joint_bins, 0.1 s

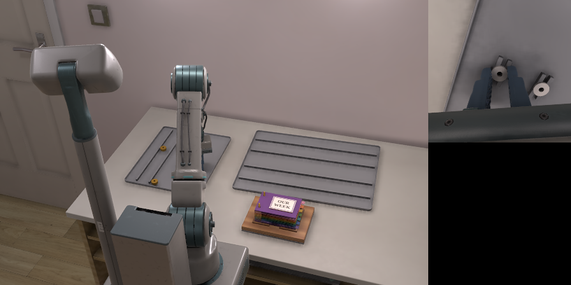R joints -14 42 7 103 -8 37 0, 547 165 25, -1 0 -100, -43 90 0, 19. Torso joints 499. Base. Camera -898 -452 1285, 75 28 -59, 31 -95 -6

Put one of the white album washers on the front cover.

131 122 129 130 128 132 125 41 128 128 128 128
